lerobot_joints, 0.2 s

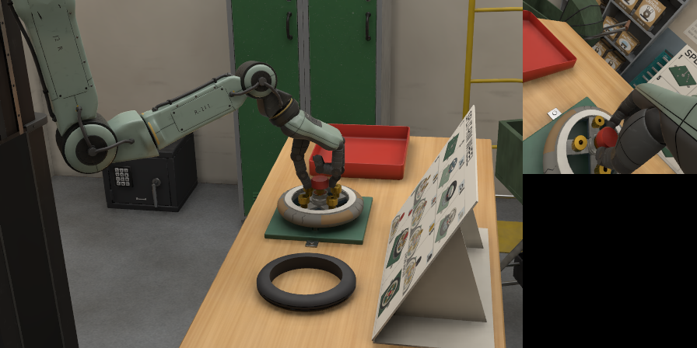R joints -48 0 107 -13 -73 21, 432 355 91, 0 0 -100, 89 46 0, 17, tips 20 30 148, 21 80 150, 8 52 88, -13 49 79. Torso joints 828. Camera 1049 -1080 804, -42 81 -41, 89 45 -5
{"j1.pos": -48.1, "j2.pos": 0.4, "j3.pos": 106.9, "j4.pos": -12.7, "j5.pos": -72.6, "j6.pos": 20.9, "grip.pos": 15, "thumb_x.pos": 19.7, "thumb_y.pos": 29.6, "thumb_z.pos": 148.3, "index_x.pos": 20.6, "index_y.pos": 79.9, "index_z.pos": 150.0, "middle_x.pos": 7.9, "middle_y.pos": 52.4, "middle_z.pos": 88.1, "ring_x.pos": -13.2, "ring_y.pos": 48.9, "ring_z.pos": 78.6, "t1.pos": 827.5}

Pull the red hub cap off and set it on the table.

{"j1.pos": -48.1, "j2.pos": 0.4, "j3.pos": 107.1, "j4.pos": -12.7, "j5.pos": -72.8, "j6.pos": 20.9, "grip.pos": 1, "thumb_x.pos": 23.7, "thumb_y.pos": 67.9, "thumb_z.pos": 134.5, "index_x.pos": 27.5, "index_y.pos": 42.5, "index_z.pos": 134.0, "middle_x.pos": 7.9, "middle_y.pos": 52.3, "middle_z.pos": 84.2, "ring_x.pos": -13.2, "ring_y.pos": 48.9, "ring_z.pos": 75.5, "t1.pos": 827.6}
